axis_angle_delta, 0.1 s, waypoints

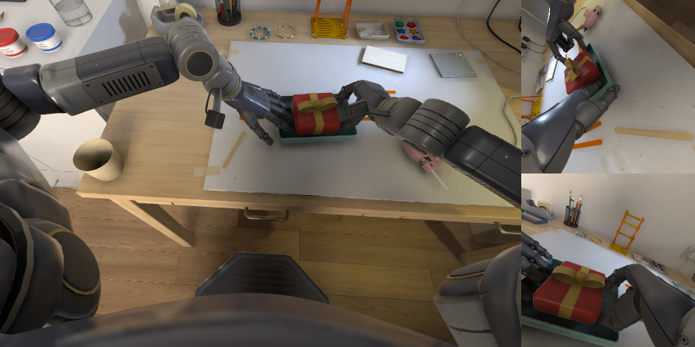R 499 -165 32, 26 29 -92, 96 -1 27, 42, tips 14 19 125, 24 75 125, 7 75 125, -10 40 66, -21 39 59. L 458 56 7, 9 19 -98, -20 97 16, 47, tips 68 -88 87, 34 -145 95, 6 -156 99, -23 -148 93, -49 -124 82. Camera 96 4 475, 46 3 -89, 6 -100 0

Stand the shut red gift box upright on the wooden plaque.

right position: -0.2 0.6 0.0; rotation: 0.25 -0.01 -0.97 0.4; gripper: 4.2; thumb: 0.1 -0.1 0.0; index: 0.0 0.0 0.0; middle: 0.0 0.0 0.0; ring: 0.0 0.0 0.0; little: 0.0 0.0 0.0
left position: 0.0 -0.6 -0.4; rotation: -0.98 -0.09 -0.19 1.7; gripper: 4.7; thumb: -0.1 0.1 0.0; index: 0.1 -0.1 -0.2; middle: 0.0 -0.1 -0.2; ring: 0.0 0.0 0.0; little: 0.0 0.0 0.1
